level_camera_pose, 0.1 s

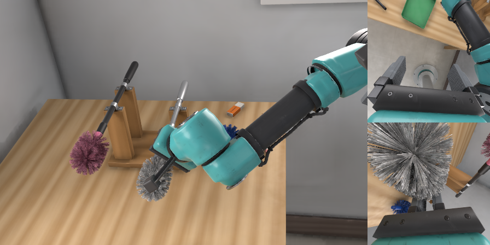R -108 648 777, -46 69 56, -77 -63 14, 15. L 259 431 559, -44 90 9, 6 -6 100, 94. Camera 1575, -6 59 81, 100 10 0
R473662444454569556423437514015 L565608390456590509506494600094

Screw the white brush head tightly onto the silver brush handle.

R473662444452567557426435514000
